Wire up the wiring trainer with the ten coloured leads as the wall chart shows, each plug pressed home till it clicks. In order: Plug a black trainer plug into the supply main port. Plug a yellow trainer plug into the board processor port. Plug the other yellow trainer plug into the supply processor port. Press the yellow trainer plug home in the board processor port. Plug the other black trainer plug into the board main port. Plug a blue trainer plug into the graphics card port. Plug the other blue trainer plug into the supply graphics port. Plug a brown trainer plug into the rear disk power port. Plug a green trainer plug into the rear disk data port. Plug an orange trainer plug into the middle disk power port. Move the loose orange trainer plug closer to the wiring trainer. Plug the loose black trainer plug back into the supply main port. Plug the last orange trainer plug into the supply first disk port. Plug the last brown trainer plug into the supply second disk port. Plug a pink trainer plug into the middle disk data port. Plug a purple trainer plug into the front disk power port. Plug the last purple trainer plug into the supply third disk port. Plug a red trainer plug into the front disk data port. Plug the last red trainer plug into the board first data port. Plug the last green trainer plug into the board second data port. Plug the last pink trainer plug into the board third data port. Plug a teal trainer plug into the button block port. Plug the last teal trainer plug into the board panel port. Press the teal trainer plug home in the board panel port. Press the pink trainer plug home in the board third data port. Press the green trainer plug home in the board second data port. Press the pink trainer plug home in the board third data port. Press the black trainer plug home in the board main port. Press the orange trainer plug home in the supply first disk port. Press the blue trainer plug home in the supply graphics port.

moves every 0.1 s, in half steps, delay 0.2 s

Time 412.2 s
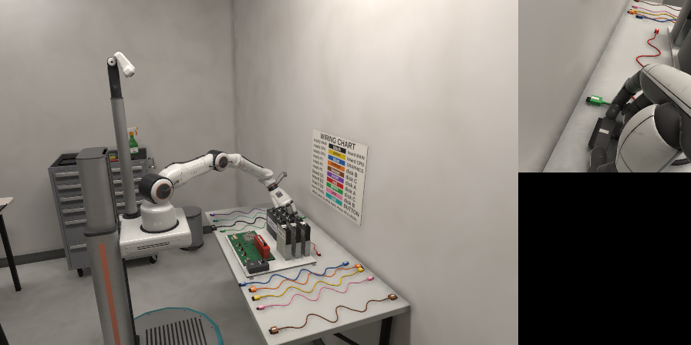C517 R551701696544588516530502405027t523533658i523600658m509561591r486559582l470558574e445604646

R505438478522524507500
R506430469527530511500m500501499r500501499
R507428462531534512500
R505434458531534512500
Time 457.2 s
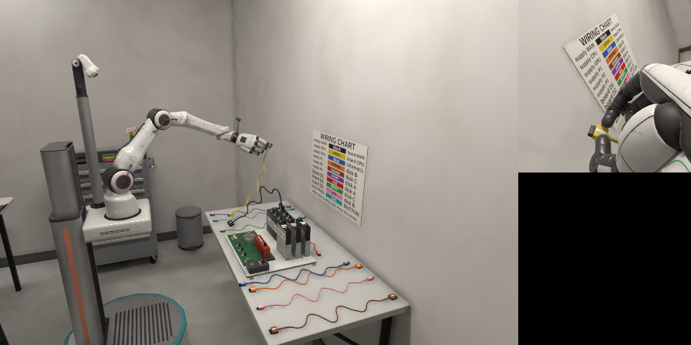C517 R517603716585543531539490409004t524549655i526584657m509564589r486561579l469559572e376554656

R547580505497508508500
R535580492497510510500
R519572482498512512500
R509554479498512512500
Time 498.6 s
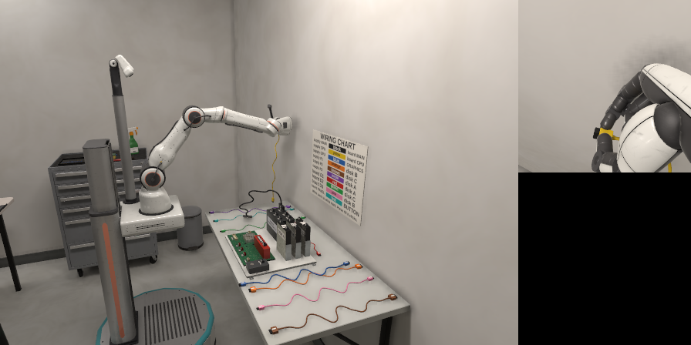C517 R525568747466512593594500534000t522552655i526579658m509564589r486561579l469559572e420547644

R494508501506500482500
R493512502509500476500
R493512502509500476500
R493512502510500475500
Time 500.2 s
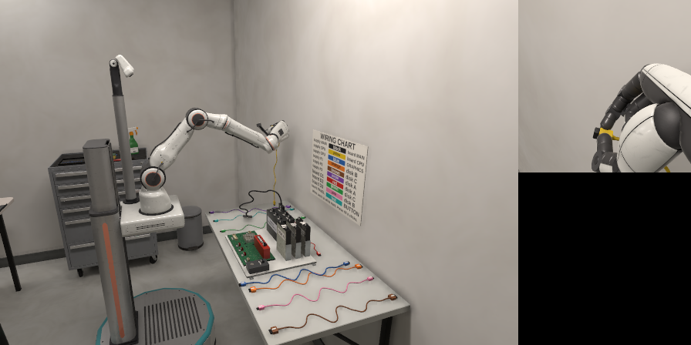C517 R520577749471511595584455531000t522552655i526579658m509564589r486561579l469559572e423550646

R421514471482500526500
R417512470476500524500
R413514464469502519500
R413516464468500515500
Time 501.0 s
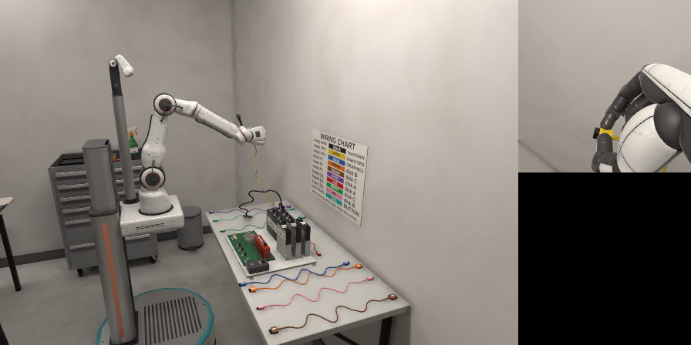C517 R485587735468531590593494536000t522552655i526579658m509564589r486561579l469559572e389532635

R431556465481466498500
R435560466482464496500
R441566466485462493500
R442570467486460492500
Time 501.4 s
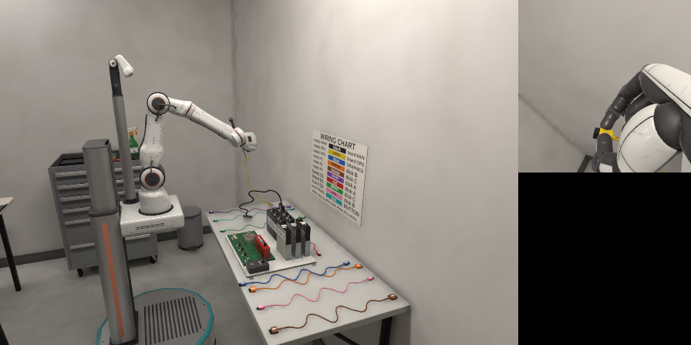C517 R470598728456541579587499549000t522552655i526579658m509564589r486561579l469559572e383530632

R449574467489458491500
R455570470491456493500
R463566473492458491500
R469558478493462492500
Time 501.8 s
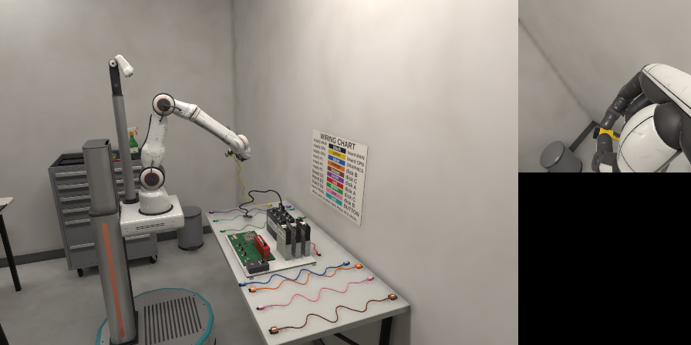C517 R455615719438553558568500573000t522552655i526579658m509564589r486561579l469559572e389531633

R475546483495468493500
R483534486497476495500
R487522490498482496500
R491514493498488499500
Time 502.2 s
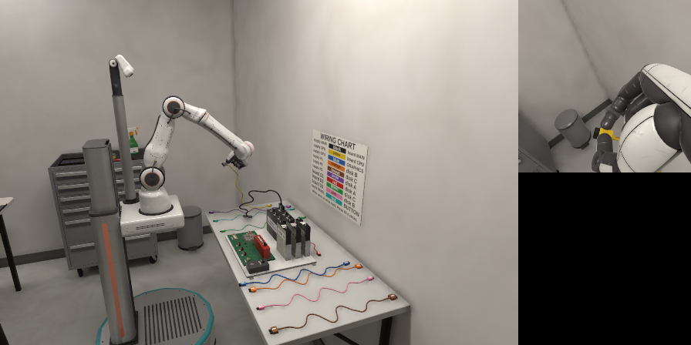C517 R449627714429559539548500588000t522552655i526579658m509564589r486561579l469559572e399535636

hold
hold
hold
R494512495498498496500
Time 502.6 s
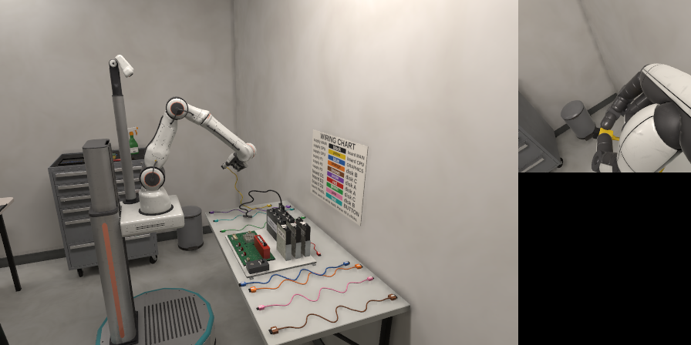C517 R447630713427560533542500591000t522552655i526579658m509564589r486561579l469559572e402536637

R487526490498494493500
R477546484499488489500
R472562480500482484500
R467578474504478482500
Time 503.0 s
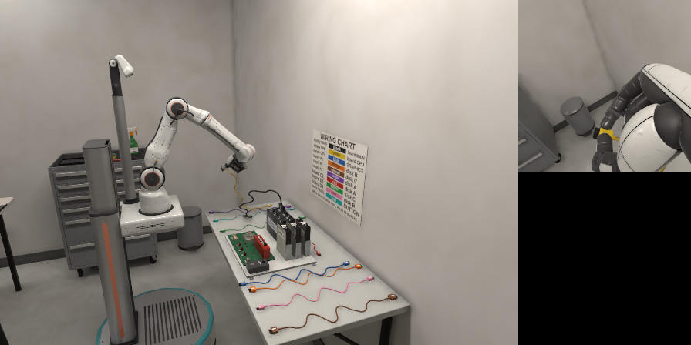C517 R446634711428563530539500592000t522552655i526579658m509564589r486561579l469559572e403536637

R467586471509474479500
R468592469512472479500
R472592470513470480500
R478590470514466483500
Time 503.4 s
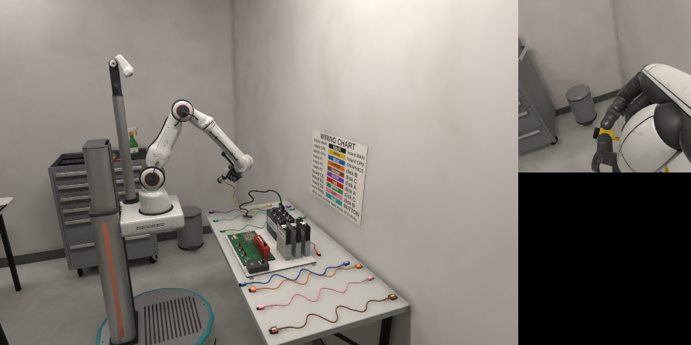C517 R439652705433571521521491597000t522552655i526579658m509564589r486561579l469559572e408539639

R486586473515462484500
R490580477513458487500
R493580479512456489500
R497582482510464487500
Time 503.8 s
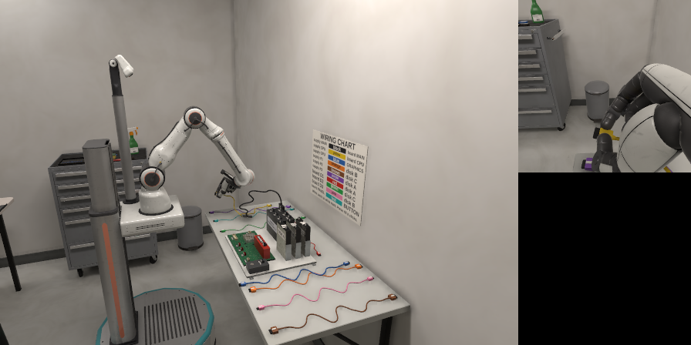C517 R436672699438577512493479598000t522552655i526579658m509564589r486561579l469559572e421548642

R497582485506476487500
R497570488504488488500
R499554492503496490500
R499538494502500491500
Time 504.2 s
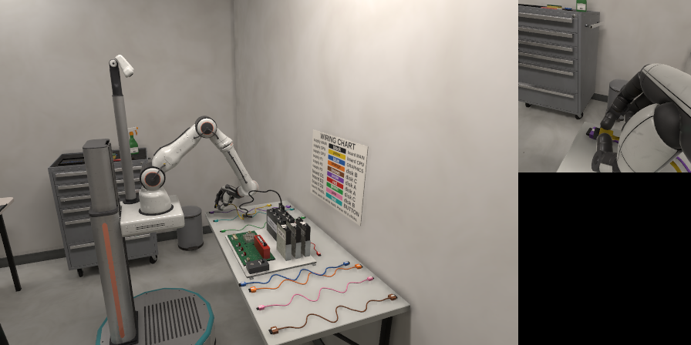C517 R435690695443582503469475592000t522552655i526579658m509564589r486561579l469559572e433561647

R498528496501500493500
R500518497
R498512499501502496500
R498506499
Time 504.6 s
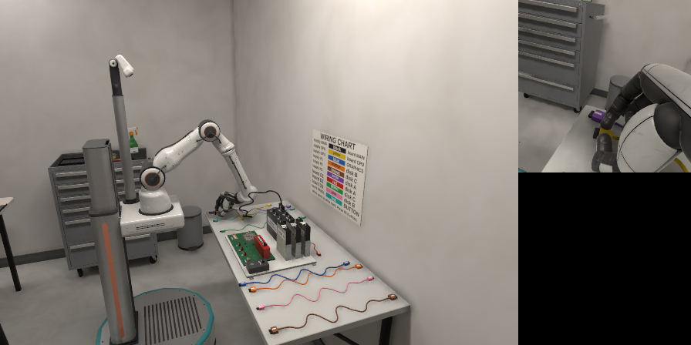C517 R436699694447585504467475591000t522552655i526579658m509564589r486561579l469559572e437566648

R498502499
R501500498501500498500
hold
hold
hold
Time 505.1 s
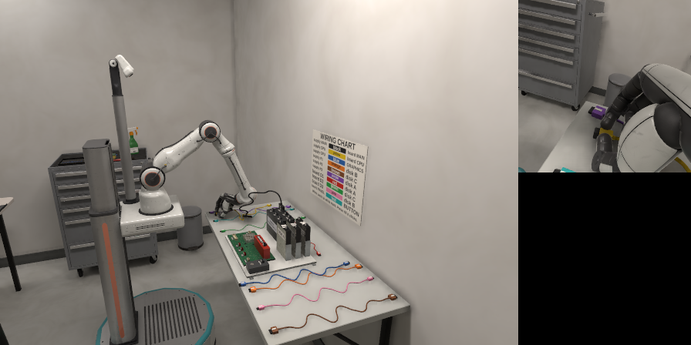C517 R436701694448585505467475591000t522552655i526579658m509564589r486561579l469559572e437566648

Rt503511494i502489493m500500501r500500501l500500501
Rt502500497i500500496m500500503r500500504l500500504
Rt502488500i499513498m500498509r500497512l501497509
Rt501484502i498518499m500498514r500499508l501496510
Rt500484503i498517501r500499504l501498507
Rt500492501i499507500m499500507r500500503l501499504
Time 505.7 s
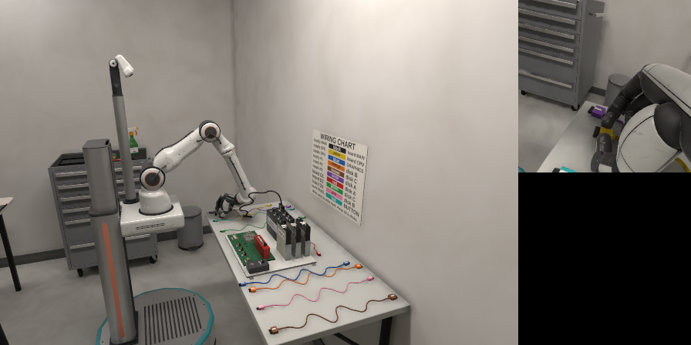C517 R436701694448586505467475591002t524550654i526582655m509563593r486559585l469558576e437566648

Rt500498499
Rr500500503
Rt500501499m500500501r500499502
hold
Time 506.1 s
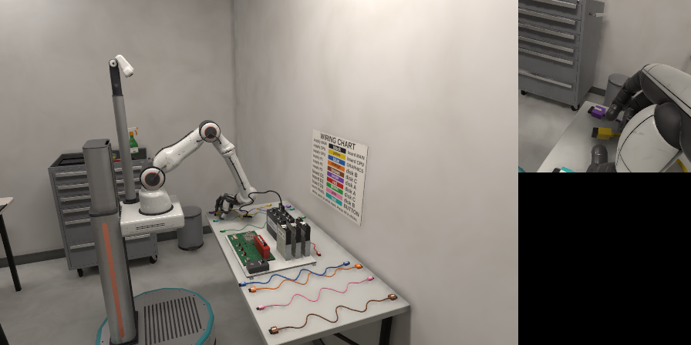C517 R436701694448586505467475591024t524535656i524598656m508562605r486558591l470555584e437566648

Rr500499501
hold
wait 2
R498496499
R500492500
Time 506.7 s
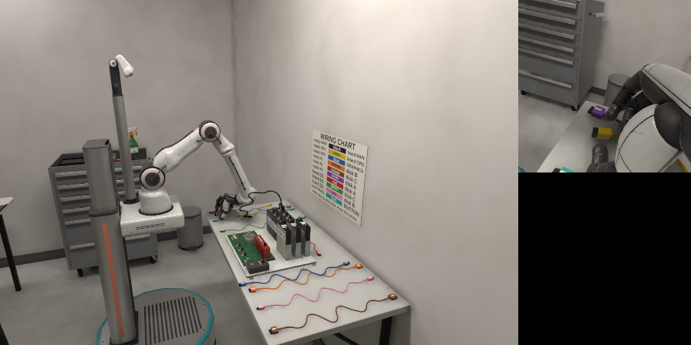C517 R436701694448586505467475591023t524536655i524598656m508561606r486557594l470555585e437566648

R503484500
R507476498
R511466496
R512458497
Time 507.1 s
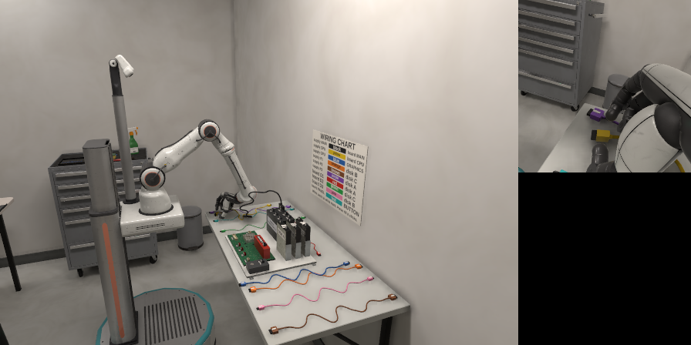C517 R437698694448586505467475591023t524536655i524598656m508561606r486557594l470555585e437565648

R512452497
R512450497
R510460497
R504480498
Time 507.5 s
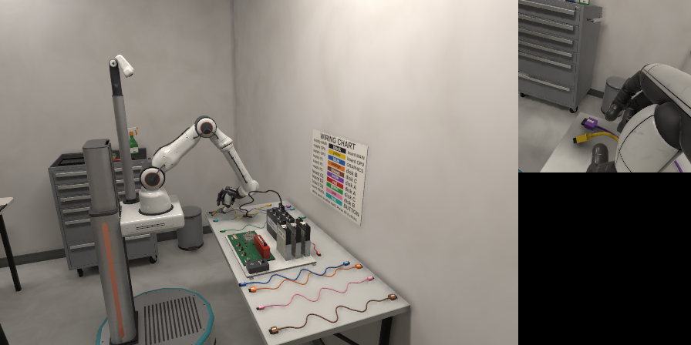C517 R439689694449586505467475591023t524536655i524598656m508561606r486557594l470555585e433560646

hold
hold
hold
R498498499
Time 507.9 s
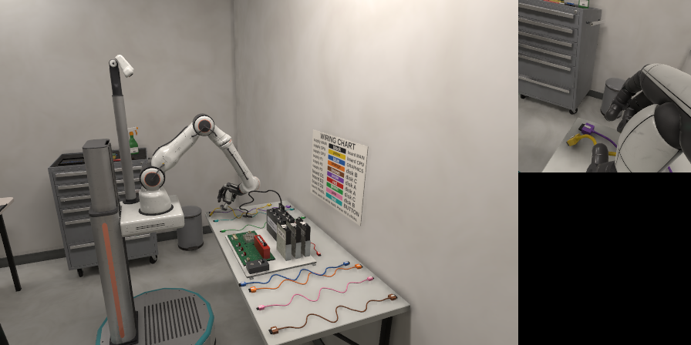C517 R441685694449586505467475591023t524536655i524598656m508561606r486557594l470555585e431558645

hold
hold
hold
hold
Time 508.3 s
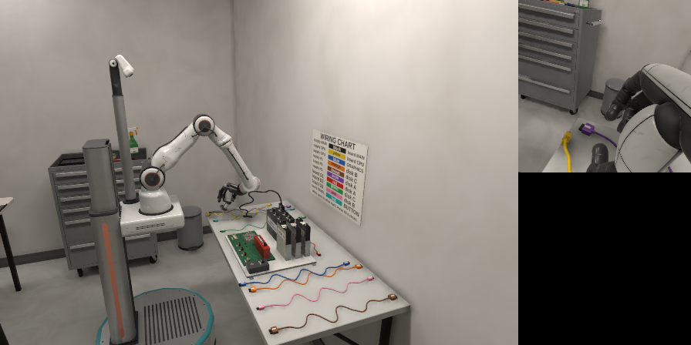C517 R441685694448585505467475591023t524536655i524598656m508561606r486557594l470555585e431558645

hold
R501490508500506500500t500503500i500497500
R507482521499512502500t500503499i500498499m500500499
R513476536496524502500t500507498i501493498m500500496r500501497l500501497
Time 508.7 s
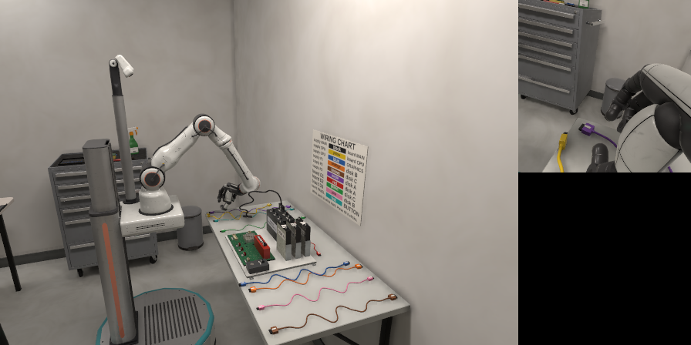C517 R441685694448585505467475591023t524536655i524598656m508561606r486557594l470555585e431558645

R518476548495534503500t500499500i500499500m500501500r499500500l500501500
R523474554495542503500t501504499i501495499m500500499r500500498l500500499
R529474556493548502500t500498501i500501501m500500503r500500502l500499502
R530472552494550501500t500502499i500497499m501500500r501500500l501500500
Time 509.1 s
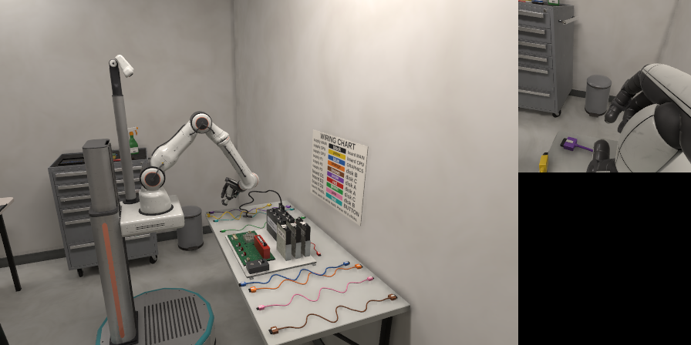C517 R443681702448585511483477596015t524541654i524593655m509562603r486558592l470556583e428555646

R530470546494550501500t499498501i499502501m500500502r500500502l501500501
R530470539494550501500t500499501
R534468535493552502500
R533466526493552502500
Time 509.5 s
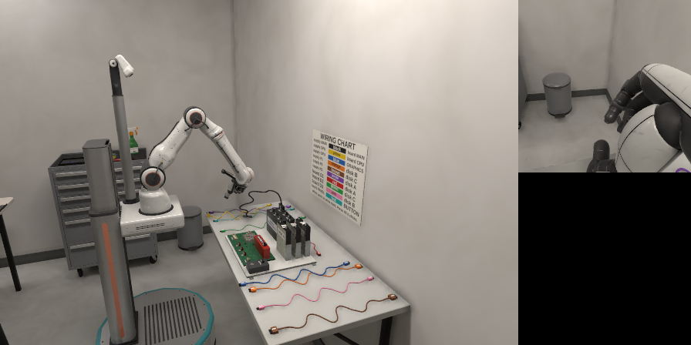C517 R451675715452584526522483596016t524540654i524593656m509561605r486557593l470556584e421548645

R533464519494550501500
R533462511494550501500
R533462506492550501500
R533462501492550501500
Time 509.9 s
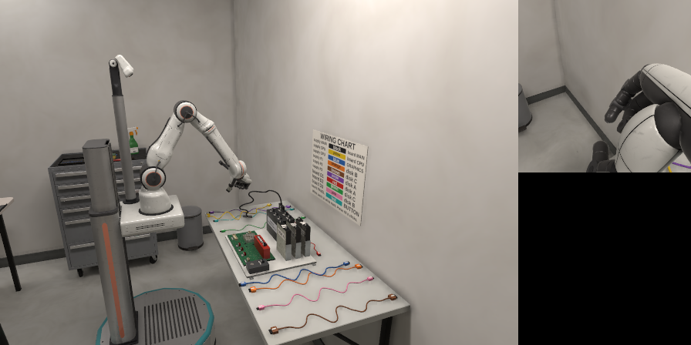C517 R459668722462584538557489582017t524539655i524594656m509561606r486557594l470555585e410541644

R532460495492550501500
R531460486492550501500
R532460482492550501500
R528464481493544502500
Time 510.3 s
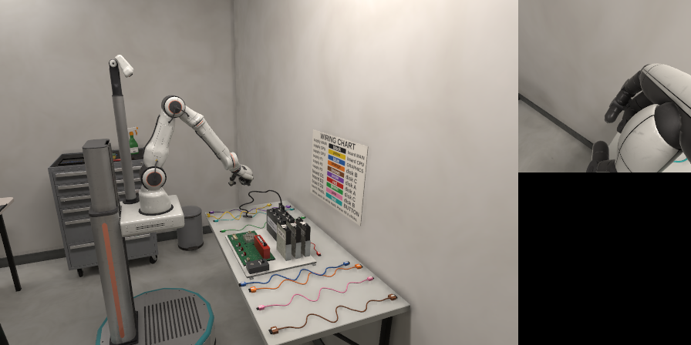C517 R467660722474586545583495556017t524539655i524594656m509561606r486557594l470555585e397535641

R524470483493538502500
R520478485494530501500
R514484488496522499500
R509490492496516499500
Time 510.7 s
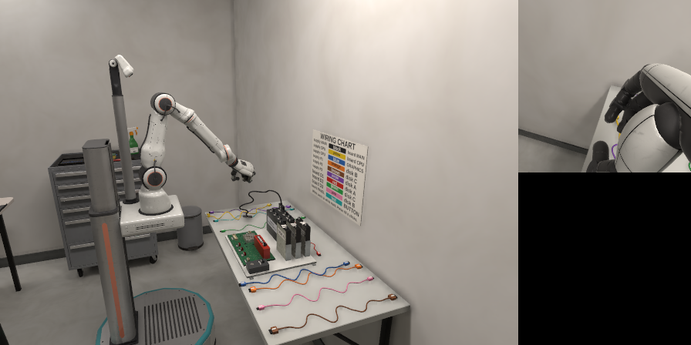C517 R473654719485587547595499531017t524539655i524594656m509561606r486557594l470555585e386531637

R505494497497510500500
hold
hold
R500498497
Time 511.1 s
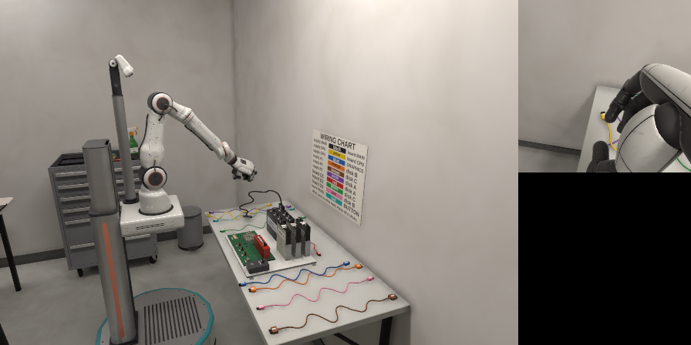C517 R476652718491588547598500518017t524539655i524594656m509561606r486557594l470555585e383531636

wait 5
R500500500
hold
hold
R500498497
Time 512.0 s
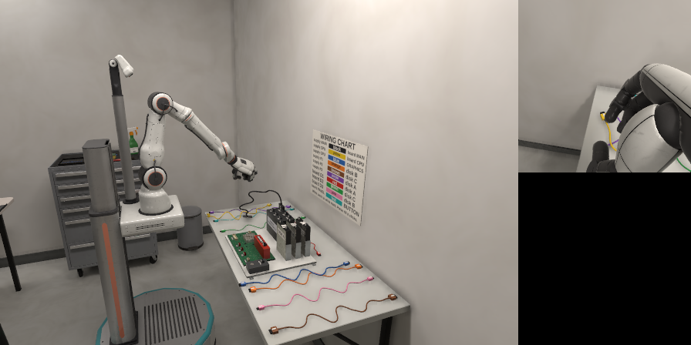C517 R476652718491588546598500518017t524539655i524594656m509561606r486557594l470555585e383531637

hold
R496496502498500499500t499494500i499505500
R489492507t498489506i498509506
R483502509492502497500t496486514i498510512
R481526505482508496500t496491512
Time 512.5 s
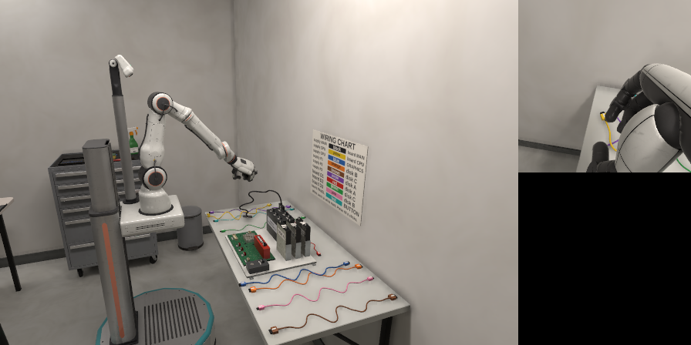C517 R476652718492589546598500518022t524536655i524597656m509561606r486557594l470555585e383531637

R478550493475514496500t497497506i499505507
R481564475468518495500t500499502
R491564457468520492500t501500501
R496566443469522494500i500501501
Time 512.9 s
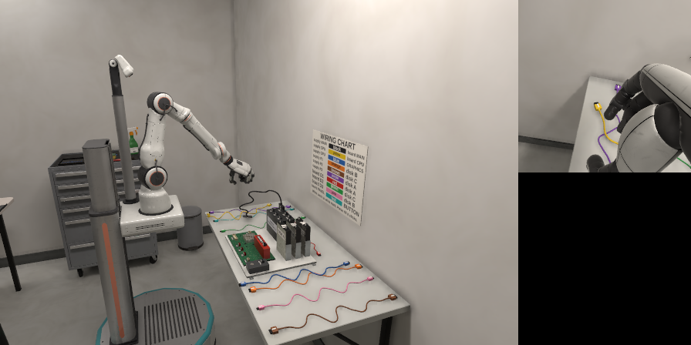C517 R472659717497594534599499511038t519525668i521608669m509561606r486557594l470555585e382531639

R501562434472520496500t501499500
R505562430474518497500
R508558429479516501500
R511554435485514503500
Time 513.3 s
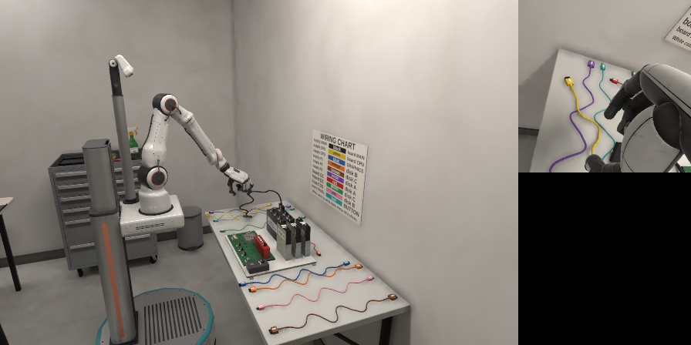C517 R472673704505599513600496496040t521524669i521609671m509561606r486557594l470555585e387533645

R510544446491512505500
R508536458493508505500
R504524472495506503500
R501518483495504503500
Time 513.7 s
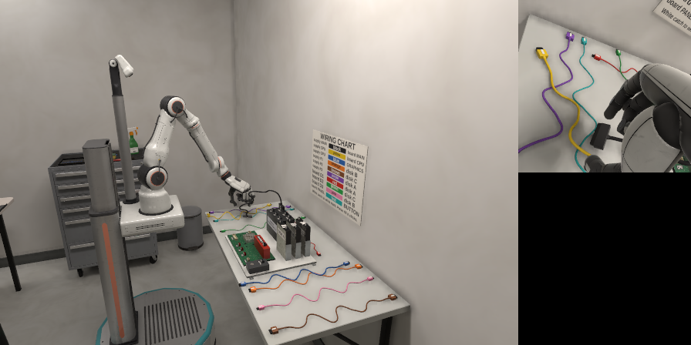C517 R474683692503600503599497487040t521524669i521609671m509561606r486557594l470555585e394536650

R500512490
R502508494
R500504497
hold
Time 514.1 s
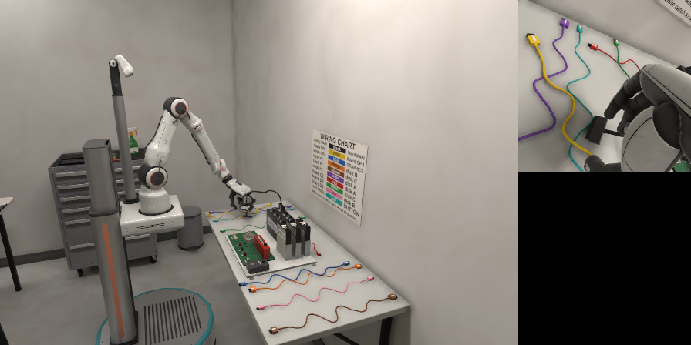C517 R475688688500600500599500485040t521524669i521609671m509561606r486557594l470555585e398538652

hold
hold
R512502494496502502500t500502500i500498500
R527506491489502504500t500506499i500494499m500500498r500500498l500500498
R534514489485502506500t500502500i500498500m500500499r499500500l500500499
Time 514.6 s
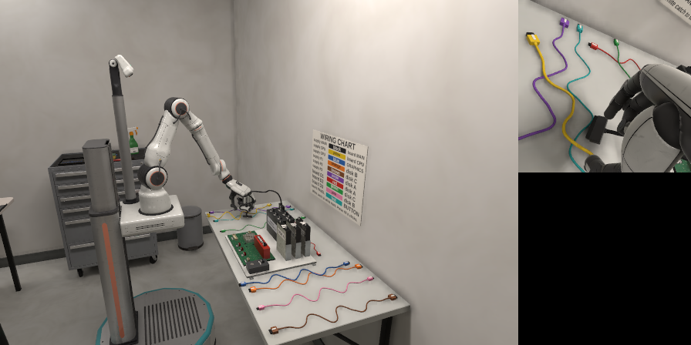C517 R475689688501600500599499485040t521524669i521609671m509561606r486557594l470555585e398538652

R530522491482500506500t501505499i501495499m500500497r500500498l500500498
R519526492486500504500t501509498i502492498m500500495r500500496l501501496
R507524495t501511498i502490498
R501518496t500507498m500500495r500500496l501501496
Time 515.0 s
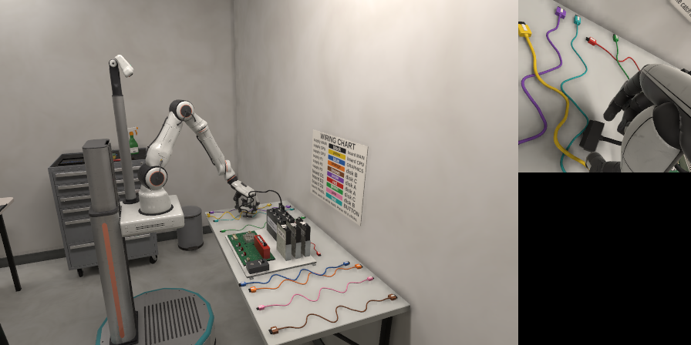C517 R481692686496599490599502483034t522528669i521605670m509561604r486557593l470555583e404542656

R500512497t499490500i498510500m500500505r500500503l500500502
R500508497t499487500i498513499r500500503
R500506497
Rt498496500i500503500r500500503l500500503
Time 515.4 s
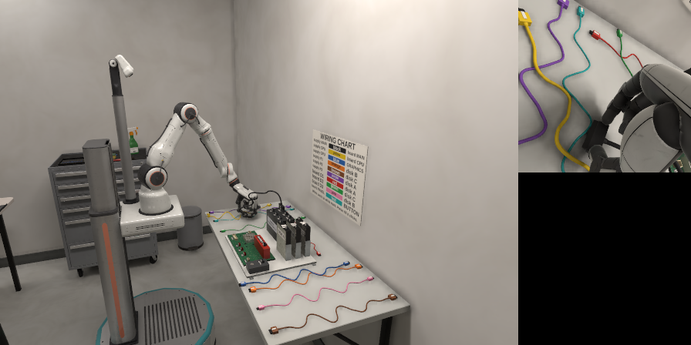C517 R482696685495599487599502483020t522537666i523596668m509562599r486557588l470557579e408545659

Rt498500500
Rt500501500i500499500l500499502
hold
hold
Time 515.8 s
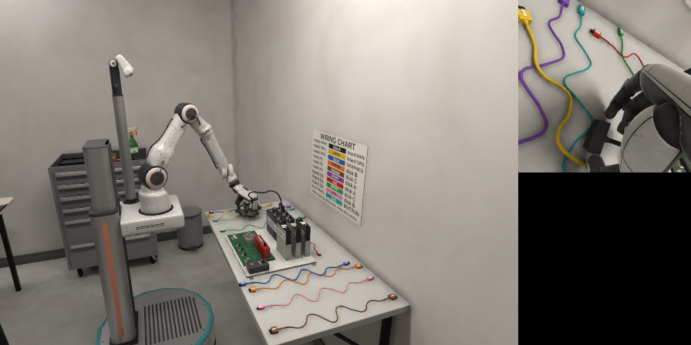C517 R482697685496599487599502483039t520525667i522609668m509562605r486557594l470556584e409545659

Rt501499500
R498500499500502500500t501502495i501496494
R498508499500506500500t501504491i501495491
R499516502500510500500t501504491i501495491
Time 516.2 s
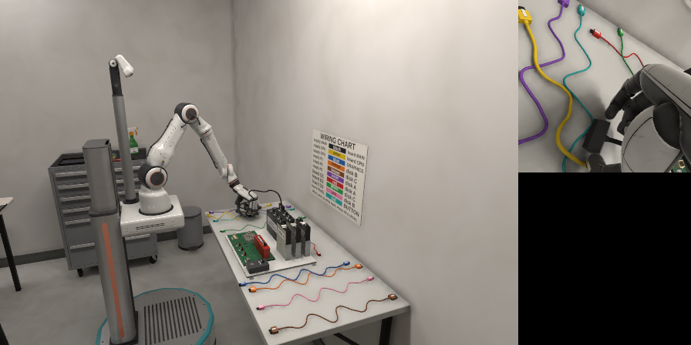C517 R482697685496599487599502483037t521526667i521608668m509562605r486557594l469555585e408545659

R499514502t502504493i501496495
R498508499t502504496i501496497
Rt500500503i500499500
Rt500508502i501492498m500500498r500501497l501501498
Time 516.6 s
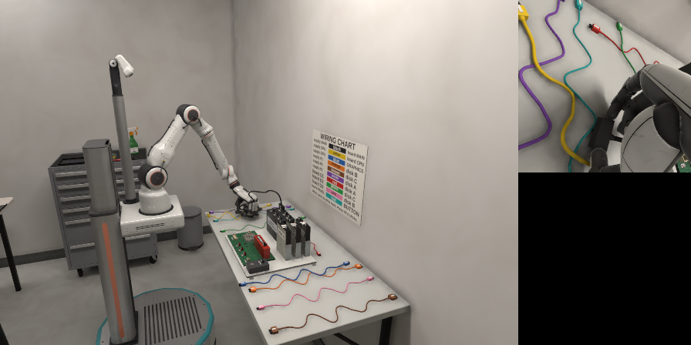C517 R482700685495599488598502478030t522530657i523602658m509562605r486557594l469555585e410547661

Rt501517498i503484495m500500495r500500496l501501496
Rt502518494i503484493r500500496
Rt502514492i502486494m500500495r500500496l501501496
Rt502515492i502485494m500500496r500500496l500501497
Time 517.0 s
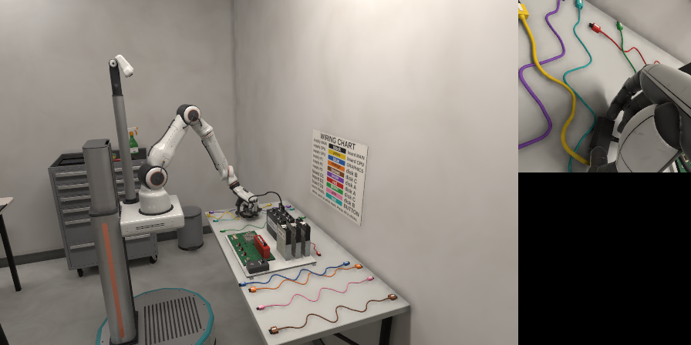C517 R482700685495599487598502478026t522533658i523599657m509562603r486557592l470556583e410547661

Rm500500496r500500496l500501497
Rt501517493i503485494m501500496r499501496l500501497
hold
Rt501518493i503483494m500501497r499501497l500501497
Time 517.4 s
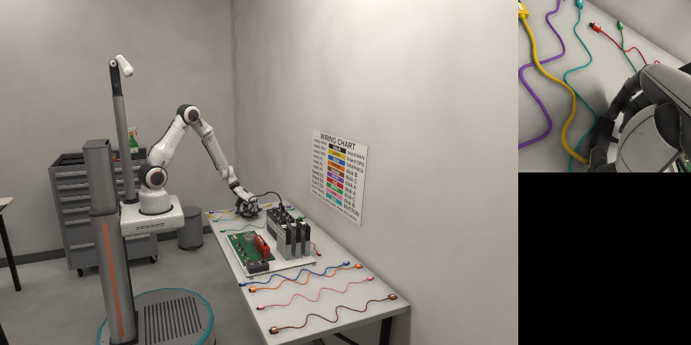C517 R482701685495599487598502478027t524532657i523599656m509562597r486557587l470557578e410547661

hold
R500496497500496500500t501519493i503482493m500501498r500502498
R497490498498490499500
R494482495498478499500t501520492i503481492m500501498r500502498
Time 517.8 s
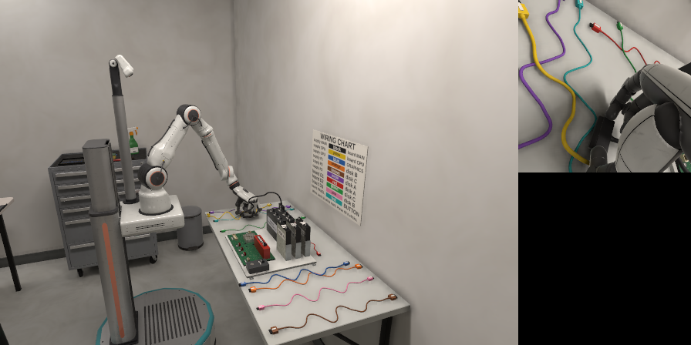C517 R482701685495599487598502478027t524532656i524599657m509563593r486558583l469559575e410547661

R491476495497466498500
R489474491496460499500t501522491i503480491l500500499
R486472489496454499500
R484472485494450501500
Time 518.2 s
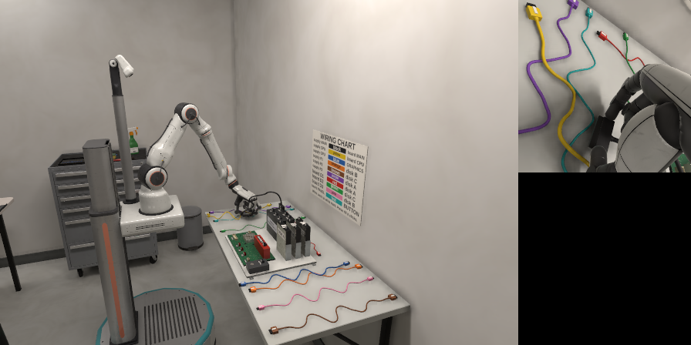C517 R482698684498599485600501494028t524532656i524599657m509564591r486560581l469559574e408544658

R481474482492450501500t501523491i503479491m500500499r500501499l501501499
R481478482492450501500
R481480482490450503500
R481482479488452503500
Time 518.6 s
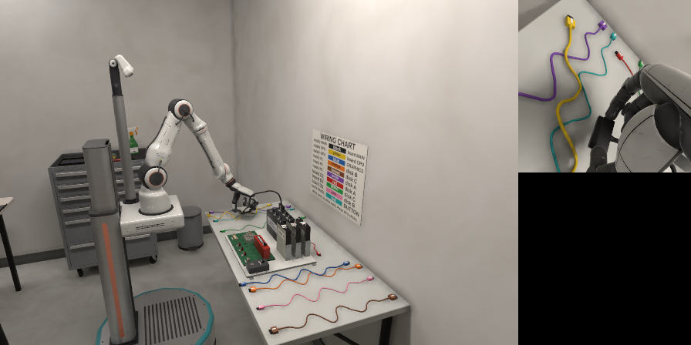C517 R479692682505598479596501530028t524532656i524599656m509564590r486560580l469559573e402539650

R482484478486452504500
R482486478483452505500
R485488478482454503500
R483490479482454503500
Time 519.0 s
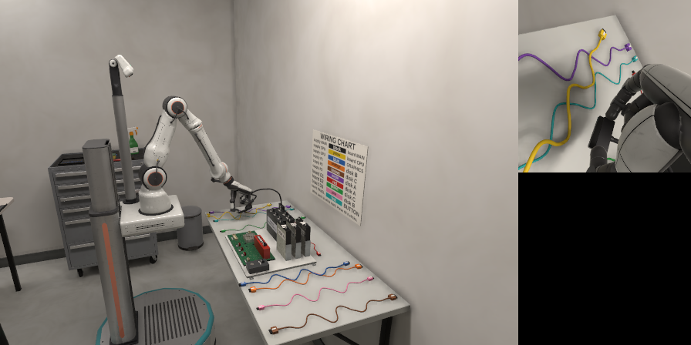C517 R475688678513595473578507562028t524532656i524599656m509564590r486561580l469560573e397536644

R482492478478454505500
R485494478476456504500
R488496480476458504500
R487498482476460504500
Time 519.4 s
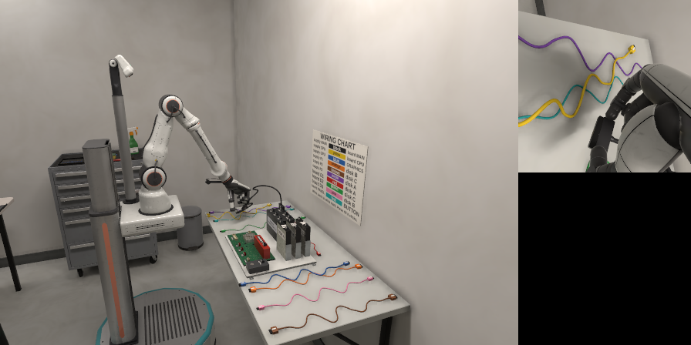C517 R472686673522591464552520583028t524532656i524599656m509564590r486561580l469560573e394534640

R487500482476462504500
R487500482475464503500
R489500481475464503500
R489502481472464503500
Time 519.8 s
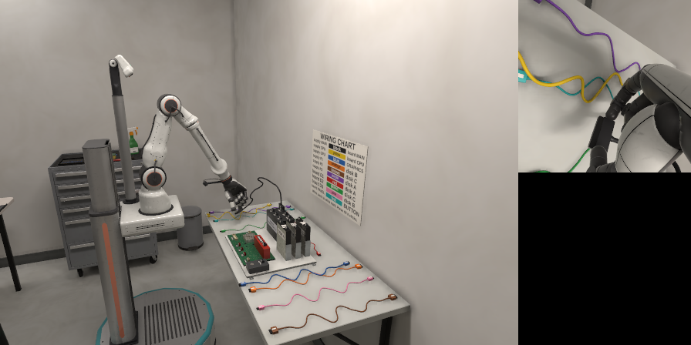C517 R470686669532585458527534590028t524532656i524599656m509564590r486561580l469560573e393533639

R489504481472462503500
R489506481472462503500
R489506481472464503500
R488506483472464503500t500522491i504478490m500500499
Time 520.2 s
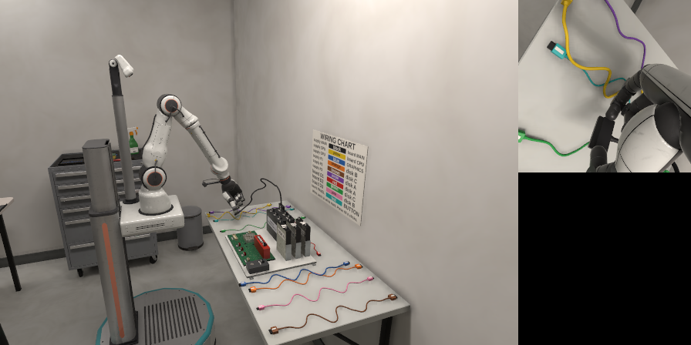C517 R468686665543576452502552585028t524532656i524599656m509564590r486561580l469560573e393533640

R490506484470464502500
R490508484472464500500
R491508485475468503500
R493508487478472503500
